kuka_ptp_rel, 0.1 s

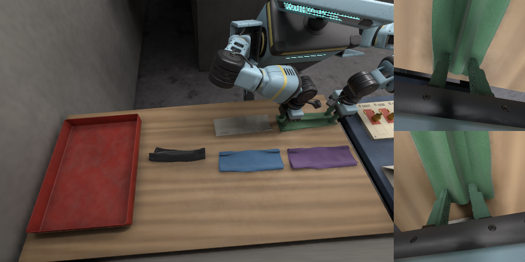R joints 147 29 -113 127 -78 70 2, 383 -101 866, 0 0 -100, 100 -2 0, 30. L joints 149 31 -115 127 -78 68 -1, 387 113 866, 0 -1 -100, -100 0 0, 30. Torso joints 327. Base. Camera 826 -511 1597, -51 1 -86, 9 100 -4

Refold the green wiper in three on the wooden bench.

R: PTP_REL {A1 0.01, A2 0.07, A3 -0.01, A4 0.08, A5 -0.03, A6 0.00, A7 0.02}
L: GRIP(30.3)
